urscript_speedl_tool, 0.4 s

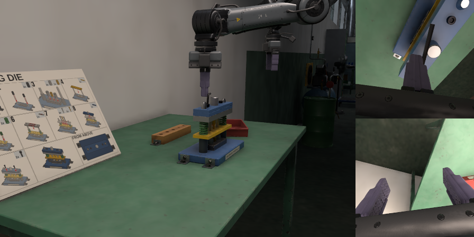R 445 57 1656, 0 100 0, -3 0 -100, 94. L 82 112 1054, 0 100 -1, 99 0 -16, 0. Base. Camera 1160, 0 18 98, 100 0 0

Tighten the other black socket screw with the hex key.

speedl(in_tool([0.000, 0.000, 0.000, 0.00, 0.00, 0.00]), a=5) # right
rq_move(0) # right
speedl(in_tool([-0.069, 0.096, 0.000, 0.00, 0.01, -0.35]), a=5) # left
rq_move(255) # left
set_base([0.000, 0.000, 0.000])
